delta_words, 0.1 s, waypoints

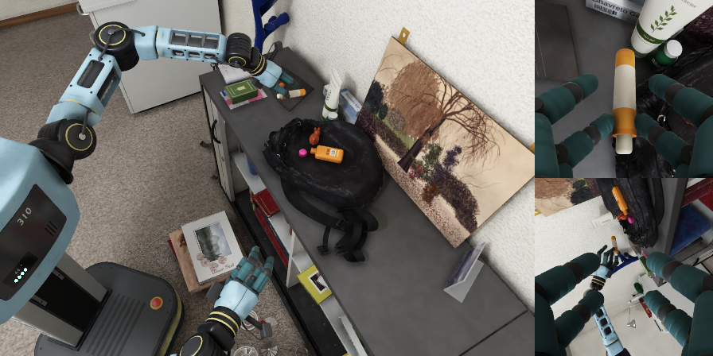R -25 728 299, 37 28 89, -47 88 -8, 35, tips 18 -26 131, 19 25 131, -19 26 131, -19 -25 131. L 57 759 873, 61 77 22, 59 -25 -77, 38, tips 19 27 131, 19 -28 131, -19 -14 129, -19 16 130. Camera 922, 0 82 58, 100 0 0

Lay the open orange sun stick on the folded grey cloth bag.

R right 0 tipaway 0i500501500m500500499r500500500 L right 18 down 69 away 123 tipaway 19 ccw 9 tipright 2 close 1t500500500i500500500m500520490r500479490
